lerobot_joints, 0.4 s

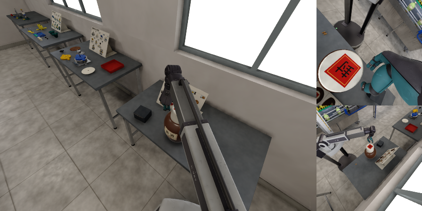R joints -34 98 197 9 -108 -137, 583 366 347, 41 -4 -91, -91 10 -41, 45, tips 15 18 122, 23 78 123, 6 78 122, -8 31 78, -18 32 70. Torso joints 698. Base. Head 24 47. Camera 27 205 958, 62 28 -73, 41 -91 0
{"j1.pos": -34.1, "j2.pos": 98.3, "j3.pos": 197.3, "j4.pos": 9.0, "j5.pos": -107.7, "j6.pos": -137.4, "grip.pos": 48, "thumb_x.pos": 14.7, "thumb_y.pos": 17.8, "thumb_z.pos": 122.0, "index_x.pos": 23.4, "index_y.pos": 77.9, "index_z.pos": 122.5, "middle_x.pos": 6.2, "middle_y.pos": 78.0, "middle_z.pos": 122.5, "ring_x.pos": -8.3, "ring_y.pos": 31.5, "ring_z.pos": 78.3, "little_x.pos": -18.1, "little_y.pos": 32.2, "little_z.pos": 70.2, "t1.pos": 698.1, "forward.pos": 0.0, "left.pos": 0.0, "turn_left.pos": 0.0, "pan.pos": 24.0, "tilt.pos": 47.1}

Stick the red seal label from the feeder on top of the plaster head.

{"j1.pos": -33.8, "j2.pos": 97.3, "j3.pos": 195.2, "j4.pos": 8.9, "j5.pos": -106.7, "j6.pos": -138.0, "grip.pos": 49, "thumb_x.pos": 14.8, "thumb_y.pos": 17.6, "thumb_z.pos": 122.0, "index_x.pos": 23.4, "index_y.pos": 78.0, "index_z.pos": 122.5, "middle_x.pos": 6.2, "middle_y.pos": 78.1, "middle_z.pos": 122.4, "ring_x.pos": -8.3, "ring_y.pos": 31.4, "ring_z.pos": 78.1, "little_x.pos": -17.9, "little_y.pos": 32.8, "little_z.pos": 70.6, "t1.pos": 698.1, "forward.pos": 0.0, "left.pos": -0.1, "turn_left.pos": 0.0, "pan.pos": 23.9, "tilt.pos": 47.0}
